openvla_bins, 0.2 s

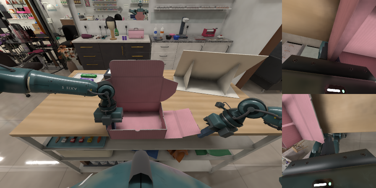R 269 184 453, -45 67 59, 89 34 30, 0. L -134 177 464, 0 92 39, 100 0 1, 9. Base. Head 0 41. Camera 1298, 0 -75 -66

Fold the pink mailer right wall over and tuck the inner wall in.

121 112 115 128 125 132 0 128 128 128 128 128 128 17 128 128 128 128 128
